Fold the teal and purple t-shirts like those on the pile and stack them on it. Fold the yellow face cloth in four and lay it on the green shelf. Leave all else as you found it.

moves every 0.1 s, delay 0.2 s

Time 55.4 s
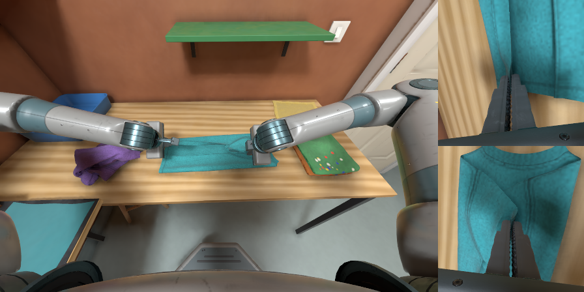C549 R534622354497587550505550413004e618548331 L443623366496579561505561421005e367540314 E500549

L500499499
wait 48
R500500498497500500500 L501499498496500500500
R500500497494500500500 L501499498492500500500
R500499496491500500500 L501499497489500500500
R501498495489500500500 L500499496487500500500
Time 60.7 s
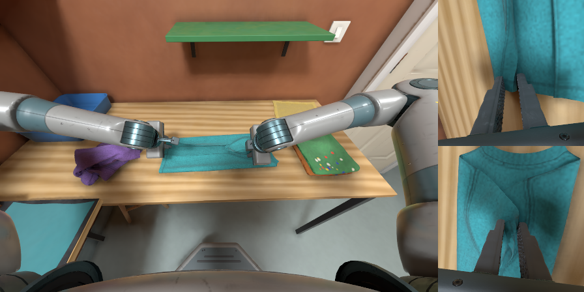C549 R533622353497588548505548412020e618548331 L443623366496581559505559420020e367540314 E500549

R501498493488500500500 L500499495485500499500e506483501
R501499492487500500500 L501499494484500499500e506484502
R501499491486500499500 L501499493482500499500
R501499491486500499500 L501499493482500499500
R501501490485500499500 L501500492481500499500
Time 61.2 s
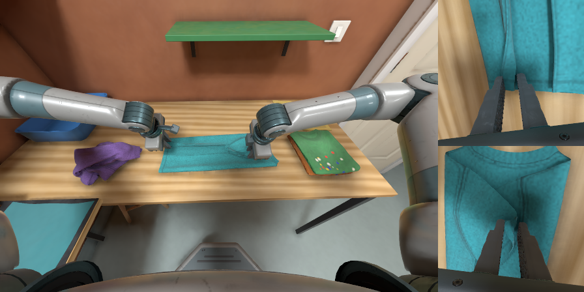C549 R534622351498595532505532405020e619544330 L443623365497591541505541409020e368533314 E500549

R501502488485500500500 L501501490481500499500
R501502486485500500500 L501502488481500499500
R501501484485500500500e498499501 L501501487482500499500
R501501479488500499500 L502500484485500499500
R501500476492500499500 L502498481490500500500e504498503
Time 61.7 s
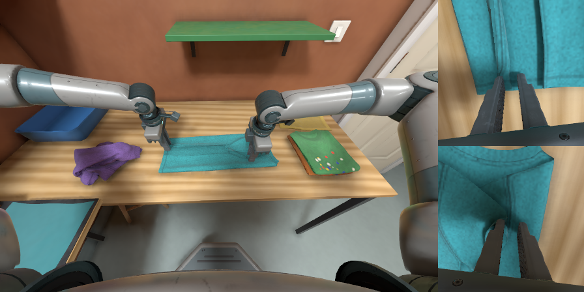C549 R534622346499599510506510401020e618543330 L443623361499599513506513401020e371530316 E500549

R501498477 L501496482494500500500e502497501
R501494482498500500500 L500493485e501494499
R501489487 L500489489e500495498
R500485491 L500484491
R500480493 L501480493
